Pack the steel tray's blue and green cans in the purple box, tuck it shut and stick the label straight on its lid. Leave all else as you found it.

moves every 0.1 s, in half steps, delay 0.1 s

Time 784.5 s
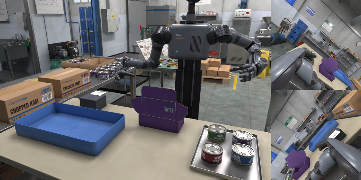C519 R483593585563508422422510438096t517487622i529606624m506607625r482607621e537593700 L640576542402519498499503600096t517513622i529394624m506393625r482393621e715553649

hold
B503500494
B509500480
B517499460
R495502497 L494502494 B523499445
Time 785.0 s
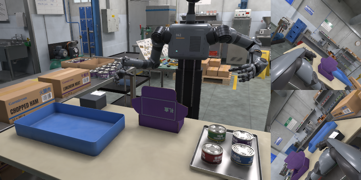C519 R480593587560508420420509441096t517487622i529606624m506607625r482607621e537593699 L636576539402519502502503600096t517513622i529394624m506393625r482393621e714553645

R495504497 B526499441
B524499446
B519499457
B511500476
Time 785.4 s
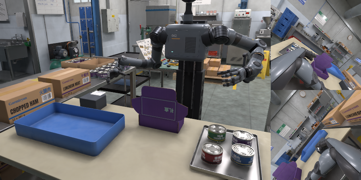C519 R465594598546508411411510455096t517487622i529606623m506607625r482607621e541593700 L610576524404519518519503598096t517513622i529394623m506393625r482393621e707553617

R503496503 L506498504
R504496501 L508498504
hold
hold
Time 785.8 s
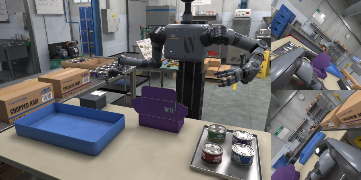C519 R463593600543508410410509457096t517487622i529606623m506607625r482607621e542593700 L607576523404519521521503598096t517513622i529394624m506393625r482393621e704553610

hold
hold
hold
hold
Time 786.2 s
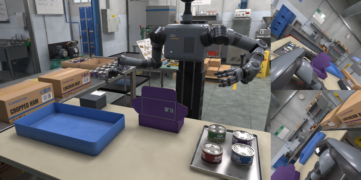C519 R463593600544508410410510457096t517487622i529606623m506607625r482607621e542593700 L607576523404519520521503598096t517513622i529394624m506393625r482393621e704553611

R500504500 L500504500
R500518500e500518500 L500518500e500518500
R500534500e500536500 L500534500e500536500
R500546500e500546500 L500546500e500546500
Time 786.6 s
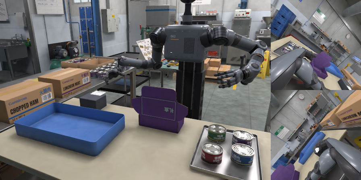C519 R463596600544508410410510457096t517487622i529606623m506607625r482607621e542595700 L607579523404519520521503598096t517513622i529394623m506393625r482393621e704554611

R500552500e501546497 L500552500e499548498
R500552500e501544497 L500552500e497548499
R500542500e500542500 L500542500e500542500
R500526500e497538503 L500528500e502534499
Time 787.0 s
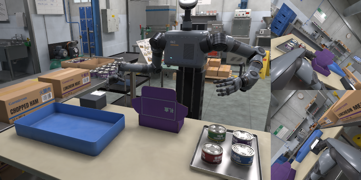C519 R463607600543508410410510457096t517487622i529606623m506607625r482607621e542605699 L607590523404519520521503598096t517513622i529394623m506393625r482393621e704565611

R500510500
hold
hold
hold
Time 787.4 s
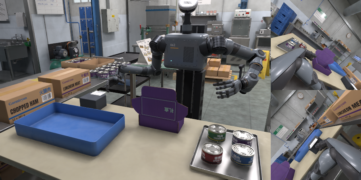C519 R463609600543508410410510457096t517487622i529606623m506607625r482607621e542609700 L607592523404519521521503598096t517513622i529394623m506393625r482393621e704569611

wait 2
Lr500504501
Lr502523500
Lr505557482
Lr504559457
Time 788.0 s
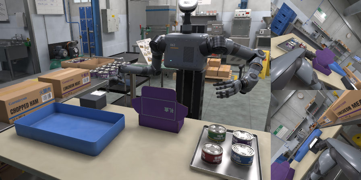C519 R463609600543508410410510457096t517487622i529606623m506607625r482607621e542609700 L607592523404519521521503598096t517513622i529394623m506393625r483409622e704569611

Lr502539451
hold
hold
Lr500500494
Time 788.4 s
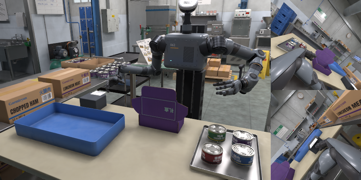C519 R463609600543508410410510457096t517487622i529606623m506607625r482607621e542609700 L607592523404519520521503598096t517513622i529394623m506393625r487461572e704569611

Lr500499495
Rr500497501
Rr502477499
Rr505443481
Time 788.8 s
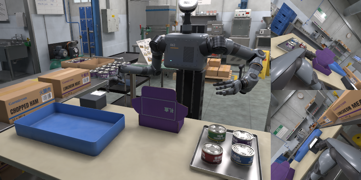C519 R463609600543508410410510457096t517487622i529606623m506607625r483600622e542609700 L607592523404519520521503598096t517513622i529394623m506393625r487460567e704569611

Rr504440456
Rr502462451
hold
Rr500498488
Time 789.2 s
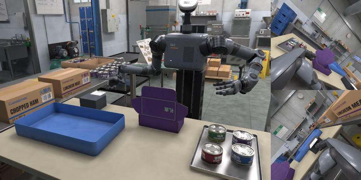C519 R463609600543508410410510457096t517487622i529606623m506607625r487540576e542609700 L607592523404519520521503598096t517513622i529394623m506393625r487460566e704569611

Rr500500494
R499494490505500503500t500504501i500497501m500496500 L498500494493494498500t500499500
R494472458522502510500i500496501m500495500 L489504478473478494500t500494502i500503501m500503501
R492450427535502518500i500496501m500495500e427496501 L479506463454462488500t500497501i500502501m500503500
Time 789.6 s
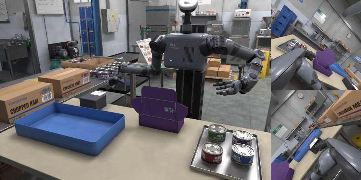C519 R463607596543516411410510458096t517490623i529603624m506604625r487540567e538609701 L606593521403522512515511598096t517512622i529395624m506394625r487460566e702574613

R494442411535500522500t500505501m500499500 L477508455448454484500m500502500
R496448406530500522500t500502501i500499500m500498500 L475510451449452481500
R499454408523498524500i500498500m500498500 L472510448454450477500
R503462406511496528500 L468508443461448473500
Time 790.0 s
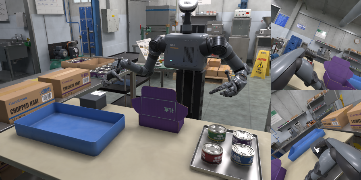C519 R462598580539539417409506460092t517493624i529601625m506601625r487540567e524610696 L602594510409531473488543589096t517510623i529397625m506396625r487460566e688594621

R508476405501492534500t500501500 L467506437470446468500
R515486405492490539500 L466506429481444462500
R519496405484486546500 L467504418494448456500e443544416
R525502403477484552500 L470500409506454449500e494524361
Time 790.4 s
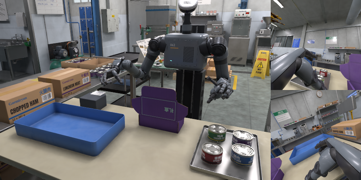C519 R464593557532548418415477453089t517494624i528599625m506600625r487540567e512614679 L595596492443545432470566569096t517510623i529397625m506396625r487460566e657617615

R529508404477482556500 L475498401520464447500e503508324
R530510406479478558500 L478500396534476444500
R527508409489472556500 L481500392542492442500
R522502415502468556500 L485500391546508442500
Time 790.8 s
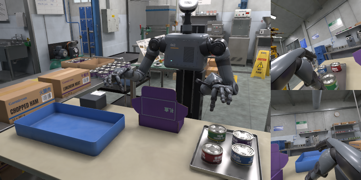C519 R470595539526548416437443448089t517494624i528599625m506600625r487540567e507613672 L592597473476571434480563575096t517510623i529397625m506396625r487460566e655617587

R516494421517466551500 L491502391545522445500
R512488429528464546500 L499504391540534449500e493414365
R504482437536462539500e370330440 L504506391534544455500e501408388
R495480447542462532500e407340423 L509508394527554461500
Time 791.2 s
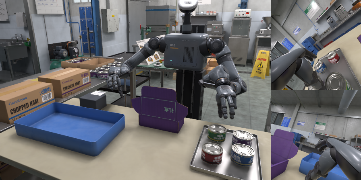C519 R474594522526568431477436427089t517494624i528599625m506600625r487540567e481594662 L591599450501592461517539591096t517510623i529397625m506396625r487460566e651604555

R492476452547462528500e451378404 L510510398519562468500
R500474456549460526500 L512514403511564475500
R505474458546460523500 L514514409504564482500
R505478465539466516500 L515512423501556489500
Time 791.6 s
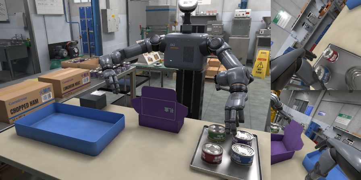C519 R474590512523593471516467407089t517494624i528600625m506600625r487540567e469564636 L593603427509595471567516572096t517510623i529397625m506396625r487460566e646580534

R505484477525478511500 L513504451497536497500
R504492492510490505500 L510500478496516501500
hold
R499498504500500500500 L500494500498500501500
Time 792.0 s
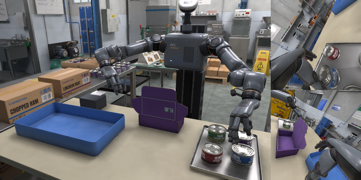C519 R474588509520597484528478406089t517494624i528600625m506600625r487540567e471560626 L594604420506595468579515560096t517510623i529397625m506396625r487460566e642574531

hold
hold
L502502499
hold
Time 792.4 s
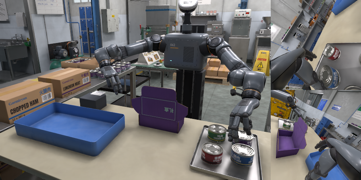C519 R474588509520597484527478406089t517494624i528600625m506600625r487540567e471560626 L594603420506594468579515560096t517510623i529397625m506396625r487460566e642574531

L505512496500494500500
L509530491500488500500
L507542489500488500500
L506542492500490500500
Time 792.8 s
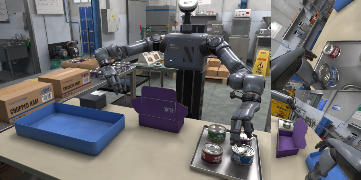C519 R474588509520597484527478406089t517494624i528600625m506600625r487540567e471560626 L595608419508594468575515564096t517510623i529397625m506396625r487460566e641575531

L505540496
L502536499
L500532500
L501530502
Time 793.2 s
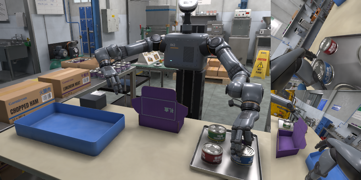C519 R474588509520597484527478406089t517494624i528600625m506600625r487540567e471560626 L596617418509595469573515566096t517510623i529397625m506396625r487460566e639577532

L501524502
L500514500
L502504499
hold
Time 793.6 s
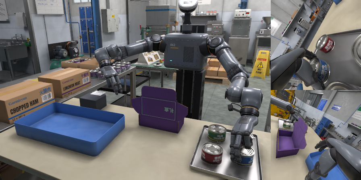C519 R474588509520597484527478406089t517494624i528600625m506600625r487540567e471560626 L596620418509595469573515566096t517510623i529397625m506396625r487460566e638578532

hold
L498500501
Lt500499500i500501500m500501500
Lt500494501i499506500m500506500
Lt500489501i499510500m500512500
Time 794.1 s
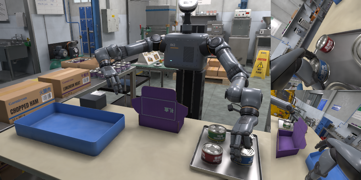C519 R474588509520597484527478406089t517494624i528600625m506600625r487540567e471560626 L596620418509595469573515566093t517508623i528400625m506398625r487460566e638578532

Lt500486500i500498499m500512500
Lt500489500i501493499m500512500
Lt500499500i500503500m500501500
Lt500492501i499512501m500504500r500500498
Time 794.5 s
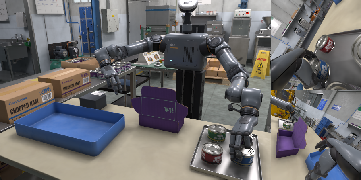C519 R474588509520597484527478406089t517494624i528600625m506600625r487540567e471560626 L596620418509595468573515566077t517497624i529399625m506408625r487460566e638578532

Lt501482500i499516500m500508499r500500497
L503498501t501478500i499512500m500511499r500500497
L500498500t501477499i499511500m500513499r500500497
L500500500t501477498i499511500m500514499r500500497
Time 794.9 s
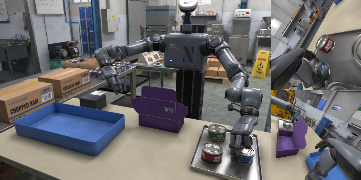C519 R474588509520597484527478406089t517494624i528600625m506600625r487540567e471560626 L596620418509595469573515566069t517495624i527410625m506409625r487460563e638578532

Lr500500497
Lr500500497
hold
Lm500513499r500499497
hold
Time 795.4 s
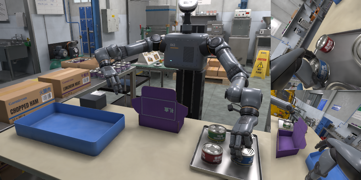C519 R474588509520597484527478406089t517494624i528600625m506600625r487540567e471560626 L596620418509595469573515566069t517495624i527411625m506409625r487460559e638578532

hold
L502466499r500499499
L501434502
L497418511
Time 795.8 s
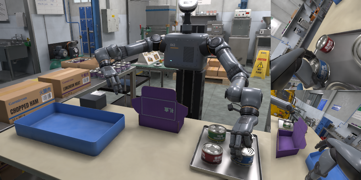C519 R474588509520597484527478406089t517494624i528600625m506600625r487540567e471560626 L596619418509595469573515566069t517495624i527411625m506409625r487458557e639578532

R501498502 L490428528500504500500
L477452558500510500500
L467474585501514502500
L463488599501516502500
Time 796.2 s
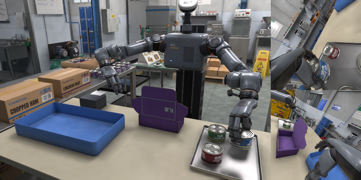C519 R474588509520597484527478406089t517494624i528600625m506600625r487540567e471560626 L594604424508594468575515564069t517495624i527411625m506409625r487458557e646578533

L462488601500516500500
L460490602502516499500
L462488601502516499500
L462488601503516501500
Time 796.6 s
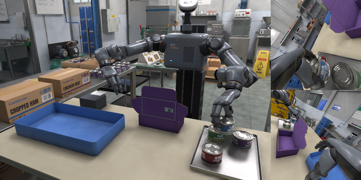C519 R474588509520597484527478406089t517494624i528600625m506600625r487540567e471560626 L585602446504594467582516555069t517495624i527411625m506409625r487458557e656585541

L462488601503516501500
L459488600500516500500
L454490597500516500500
L444496586503516501500
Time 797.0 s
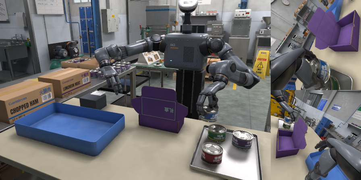C519 R474588509520597484527478406089t517494624i528600625m506600625r487540567e471560626 L577600467500594467588516545069t517495624i527411625m506409625r487458557e662589546

L433500571502516499500
R498500501 L424504551500514500500
L420508537500514500500
L420510531502514499500
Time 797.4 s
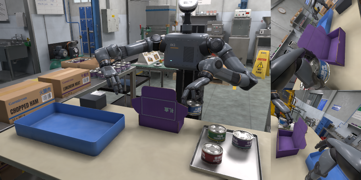C519 R474588509520597484527478406089t517494624i528600625m506600625r487540567e471560626 L563600483497594467593515535069t517495624i527411625m506409625r487458557e659592547

L419508529503512501500
L423508528501512502500
L432506525498510501500
R502500499 L457504516498508501500
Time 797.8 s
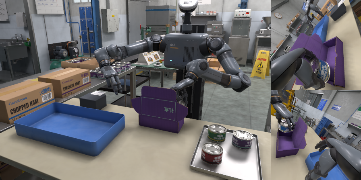C519 R474588509520597484527478406089t517494624i528600625m506600625r487540567e471560626 L546602489494595468595515526069t517495624i527411625m506409625r487458557e647593543

L479500507
hold
hold
hold
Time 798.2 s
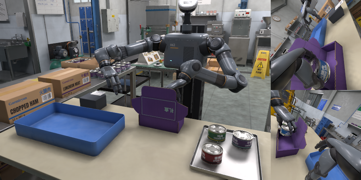C519 R474588509520597484527478406089t517494624i528600625m506600625r487540567e471560626 L540603490493594468596515523069t517495624i527411625m506409625r487458557e643593542

L501498502
hold
R499498503 L499498503t503477498r500499500
L500506494
L504522480
